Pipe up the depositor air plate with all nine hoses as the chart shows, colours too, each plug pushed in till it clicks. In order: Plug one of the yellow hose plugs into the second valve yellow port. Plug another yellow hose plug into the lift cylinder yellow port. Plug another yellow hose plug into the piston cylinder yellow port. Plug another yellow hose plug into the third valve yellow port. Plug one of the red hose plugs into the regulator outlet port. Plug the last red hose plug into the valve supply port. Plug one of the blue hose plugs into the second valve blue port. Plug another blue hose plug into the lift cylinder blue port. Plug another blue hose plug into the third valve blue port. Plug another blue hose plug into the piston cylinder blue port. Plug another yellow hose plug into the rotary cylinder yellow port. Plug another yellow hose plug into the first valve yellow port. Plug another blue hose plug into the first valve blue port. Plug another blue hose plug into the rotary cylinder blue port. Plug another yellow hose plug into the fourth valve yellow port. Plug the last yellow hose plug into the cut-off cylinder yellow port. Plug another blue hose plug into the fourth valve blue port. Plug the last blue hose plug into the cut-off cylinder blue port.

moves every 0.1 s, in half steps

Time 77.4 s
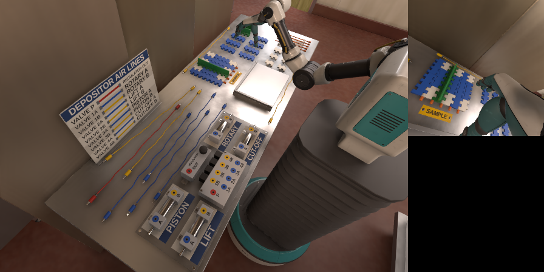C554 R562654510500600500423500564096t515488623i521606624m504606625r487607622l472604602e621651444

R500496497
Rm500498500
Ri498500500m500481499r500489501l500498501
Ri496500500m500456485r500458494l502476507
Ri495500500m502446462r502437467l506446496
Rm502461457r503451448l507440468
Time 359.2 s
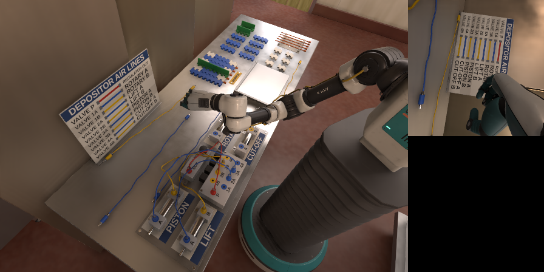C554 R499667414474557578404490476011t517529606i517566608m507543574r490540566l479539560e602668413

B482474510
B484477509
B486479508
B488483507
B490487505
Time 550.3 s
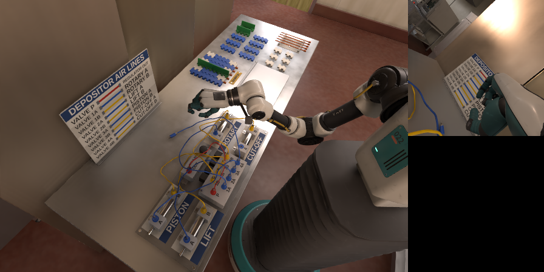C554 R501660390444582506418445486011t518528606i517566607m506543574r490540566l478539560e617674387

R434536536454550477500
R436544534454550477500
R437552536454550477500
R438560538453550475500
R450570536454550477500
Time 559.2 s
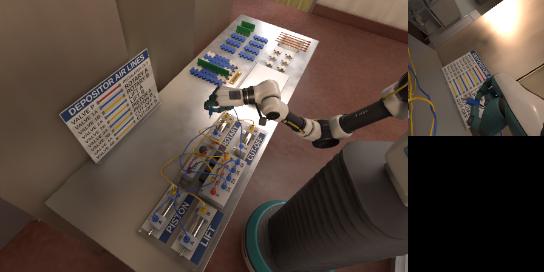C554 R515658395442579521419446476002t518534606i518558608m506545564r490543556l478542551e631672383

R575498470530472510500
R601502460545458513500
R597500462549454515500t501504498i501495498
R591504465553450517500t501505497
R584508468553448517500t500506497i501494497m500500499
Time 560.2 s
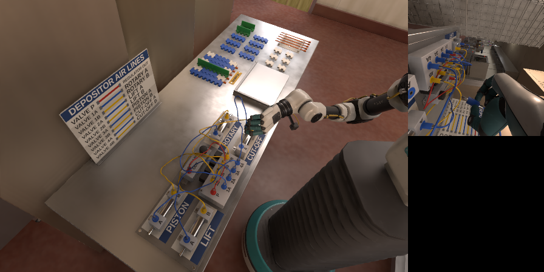C554 R549668382412545515475483405002t519534606i518557608m506545563r490543556l478542551e673665410

R510596497536464510500
R502582499521480507500
R500564497
R498534497
R499514498t500506497i500493496l500500499
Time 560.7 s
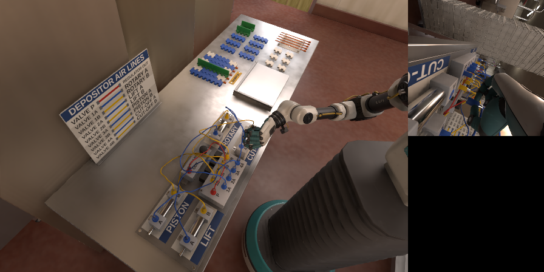C554 R550685381408537508491498400002t519534606i519557608m506545563r490543556l478542551e675664411

R499500498t500504499i500496498
hold
Rt500504498m500500501l500500501
R499498498502498499500
hold
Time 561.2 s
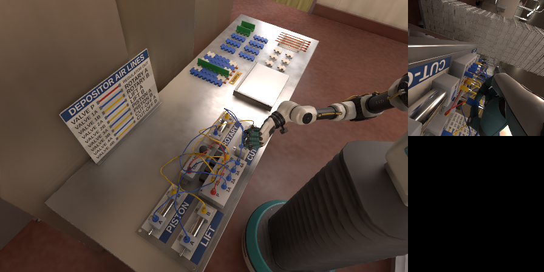C554 R550685381408538507491498400002t519534606i519557608m506545563r490543556l478542551e675664411

R499504496509500498500
R498510494514500499500
R497514492
R496514495507500499500
R499514498
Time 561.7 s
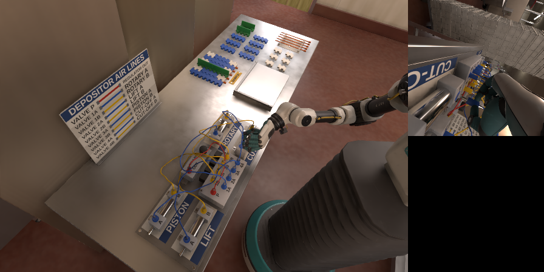C554 R550688381408538510492505400002t519534606i519557608m506545564r490543556l478542551e674667407

R499512498
R499510498
R499508498
hold
Rt501505498i501494497
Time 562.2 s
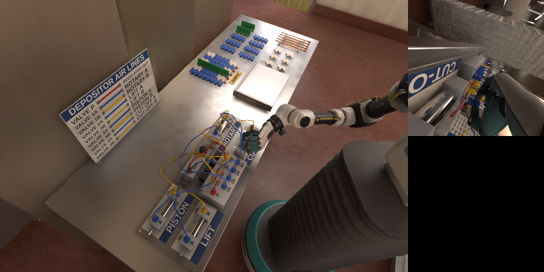C554 R550690381408538510491506401002t518534606i519557608m506545564r490543556l478542551e674667405

Rt501506497i501493496
Rt501507497m500500499
Rt502508496i502492495l501500500
Rt502509496i502491495
R500498497i502490495
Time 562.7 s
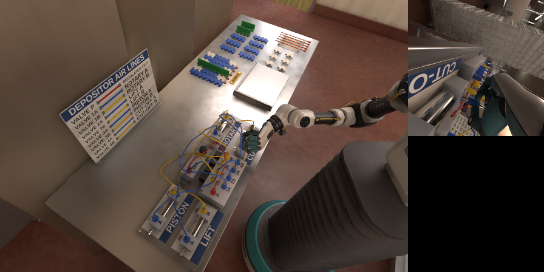C554 R550690381408538510491506401002t518534606i519557608m506545563r490543556l478542551e674667405

R500492497
R502488499
R501488502500498503500t501508496i501492495
R503494500t500505498i500495497l500500499
R502498499500500503500t500504498i500496497
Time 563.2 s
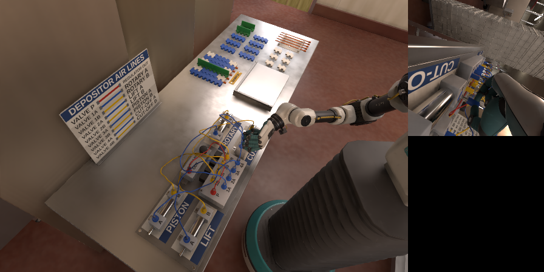C554 R550689381408537509492505400002t519534606i518557608m506545563r490543556l478542551e675666408

R500502497l500500501
R498506497m500500501l500500501
R498508497
R499508498
R499506498
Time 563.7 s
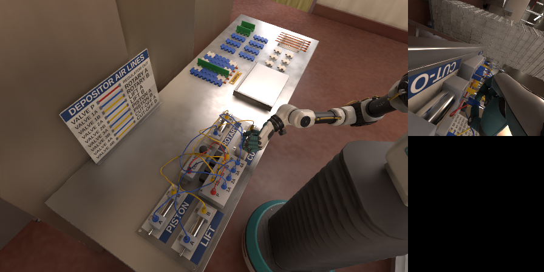C554 R550690381407536510492505400002t518534606i518557608m506545563r490543556l478542551e675666407

Rt501505498i501494497
Rt501506498i501493497
Ri502492496m500500499
R500504500t502508497i502491495
Rt502509496i502490494
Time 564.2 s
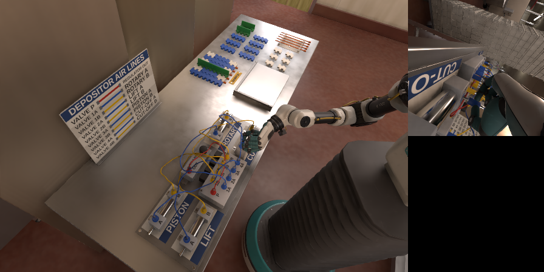C554 R550690381407536510492505400002t517534606i519557608m506545563r490543556l478542551e675667406

R500496497l501500499
R500490497
R496488495503498500500
R492490496502498503500t501506497i501493496
R494496495502500503500t501504499i501495498
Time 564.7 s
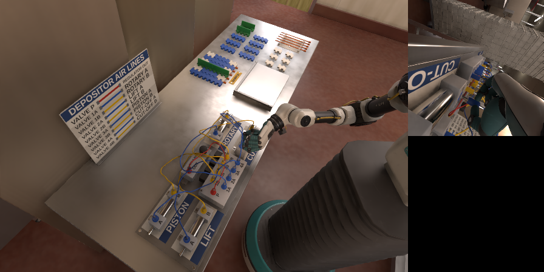C554 R550689381407536509492506400002t518534606i518557608m506545563r490543556l478542551e675666407

Rl500500501
R500504497m500500501
R499508498i501495497
R499510498
R499508498
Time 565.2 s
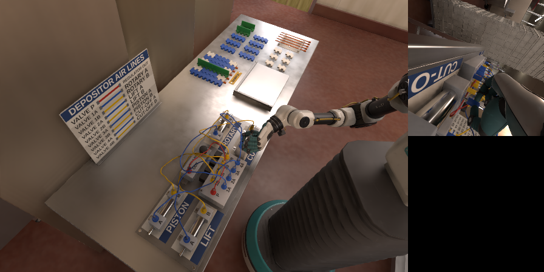C554 R550690381407535510492506401002t518534607i519557608m506545563r490543556l478542551e674667405

hold
Rt501505498
R500502497500500500500t501506497i501494496
Rt501507497i501493496
R499500498t501508496m500500499
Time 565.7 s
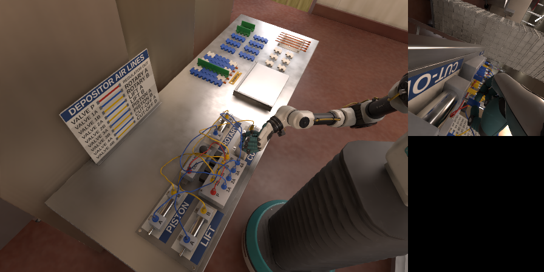C554 R550691381407535510492506401002t518534607i518557608m506545563r490543556l478542551e675667405

R502504499497498502500t502514493i503487492m500500501r500499501
R503512500493498508500t504522487i505480486
R505520504492500509500t504525484i506478483
R505526509491502505500m500500499r500500499
R502524509491500502500i506477482
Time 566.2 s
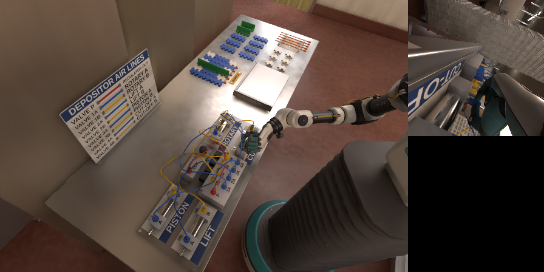C554 R550692382405530508492500400001t517535606i518557608m506545564r490542557l478542551e676665408

R498522504494500499500r500501499
R497522500496500498500t504524484l500500499
R501522494
R505522496
R508520501
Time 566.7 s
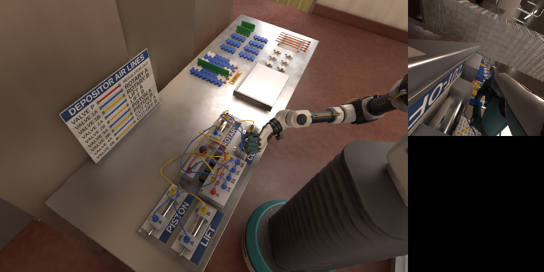C554 R550694381405530507492497400000t514536606i518558609m506545563r490543556l478542551e675665409

R509520505
R502514509
R499516506
R497518502
R498520501
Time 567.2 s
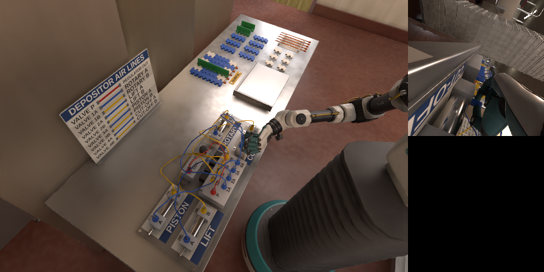C554 R551694382405529507492497400000t514536606i518558609m506545563r490543556l478542551e675664410

R501524502500500497500
R500520500503500498500
R500508497508500497500
R498502497510500497500
R498502497508500497500
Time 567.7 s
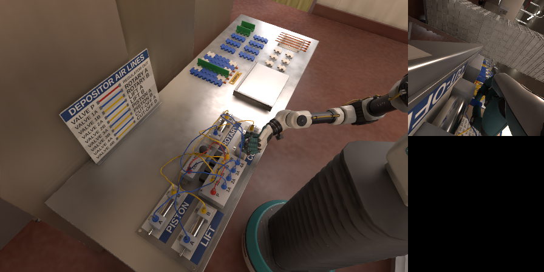C554 R551694382405530508492500400000t515536606i518558609m506545563r490543556l478542551e676666408

hold
hold
hold
R499498498
R499492498
R499492498
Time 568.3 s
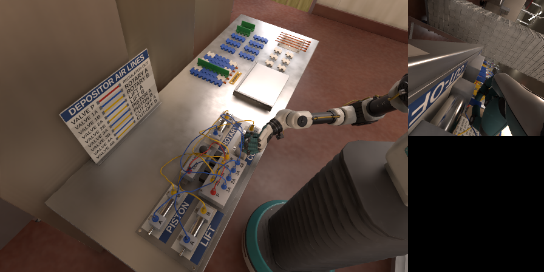C554 R551694381405531508492501400000t516536606i518557609m506545563r490543556l478542551e676666407

hold
hold
hold
R500496497t503518488i504481487
R499500498502498499500t501507497i502493497
Rt500499500i500501500
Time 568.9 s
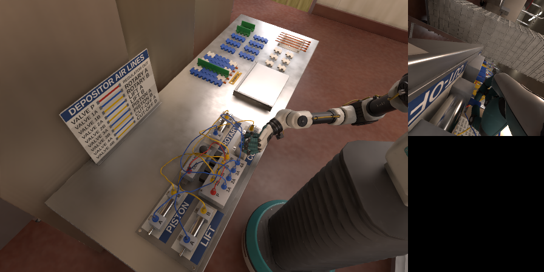C554 R551694381405531508492502400001t516535606i519558609m506545563r490543556l478542551e676666407

Rt500497500i499503500
Rt500494501i499505499
R500498497t499485500i498515498m500499505r500498503l501499504
R518488497t500488499m500500506r500499503l500499503
R534472494t500494499i499508499m500500506r500498506l501498505
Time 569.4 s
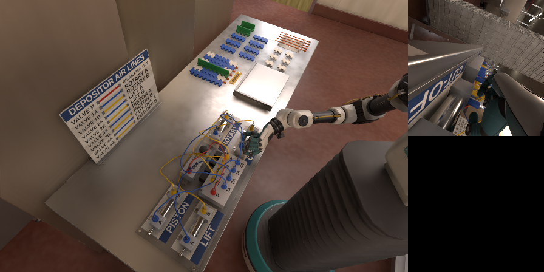C554 R552693381405531508492502400022t516521606i517573607m506544568r490542559l478540554e677665408

R541440494502500499500i500501500m500500506r500499504l500499503
R536408495506500501500i500499500m500499505
R518384504519496505500i500499500r500500502l500500502
R494378522535490509500i500499500r500500502
R458400550550486512500r500500502l501500502
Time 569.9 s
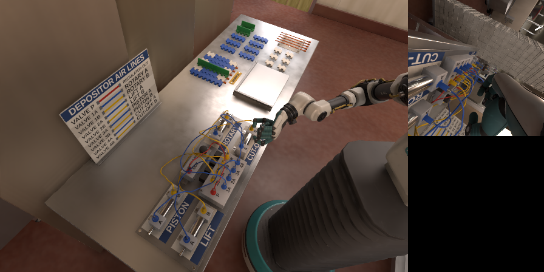C554 R557670384404527508496517401021t516522606i517572607m506543574r490541564l478539558e680652423

R430426577559482515500r500500502
R414448595562484515500l501500501
R414450597559484515500r500499501l500500501
R423456587550488512500
R435460576537490509500
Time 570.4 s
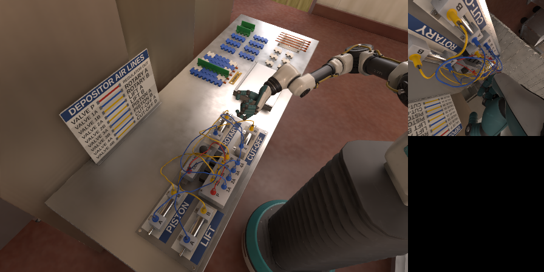C554 R539658405401514504504558419021t516522606i517572607m506543574r490540566l479539559e662627444

R450468556522494506500
R462474542
R477484523
hold
hold
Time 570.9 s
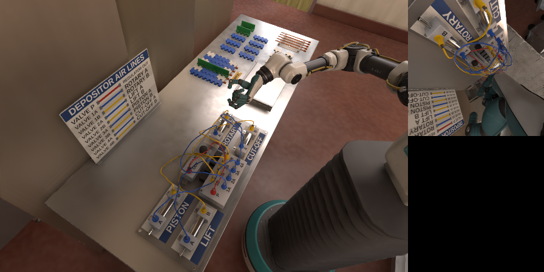C554 R532654413401512503505563423021t516522606i517572607m506543574r490540566l479539559e656626444

hold
hold
hold
R499500496
hold
R499500496
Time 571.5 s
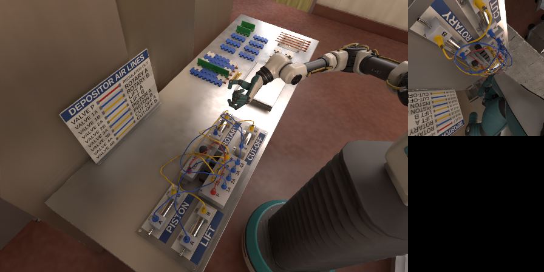C554 R532654413401512503505563423021t516522606i517572607m506543574r490540566l479539559e656627444

R499498496
hold
hold
hold
hold
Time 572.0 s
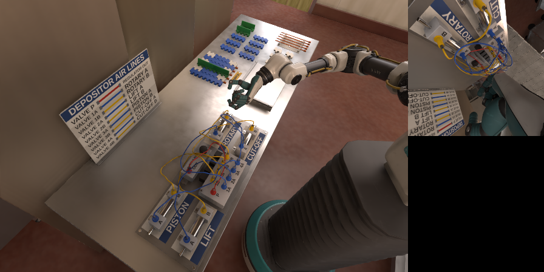C554 R532654412401512503505563423021t516522606i517572607m506543574r490540566l479539559e656628443

hold
hold
hold
hold
hold
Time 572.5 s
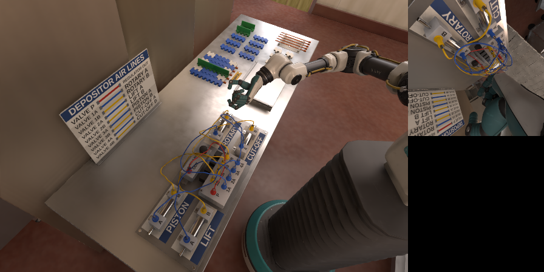C554 R532654412401512503505563423021t516522606i517572607m506543574r490540566l479539559e656628443

done
